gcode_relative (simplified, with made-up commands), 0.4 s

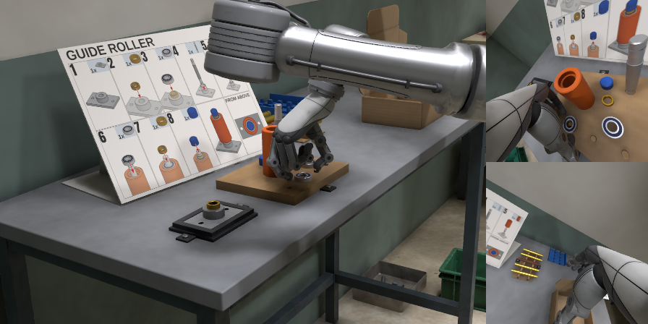R 610 -160 325, 0 0 -100, 98 -18 0, 104, tips 9 -10 133, 25 112 135, 7 113 135, -11 113 131. L 524 196 31, -8 -16 -98, -41 -90 18, 26, tips 15 -22 122, 17 -80 124, 7 -47 80, -11 -44 71. Camera -243 1112 446, 67 -67 -31, -71 -70 -4

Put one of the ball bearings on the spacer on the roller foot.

T1 G91 G1 X-0.1 Y0.3 Z0.1
T2 G91 G1 X-0.5 Y-0.3 Z-6.0 A0.0 B0.0 C0.0 S25.3
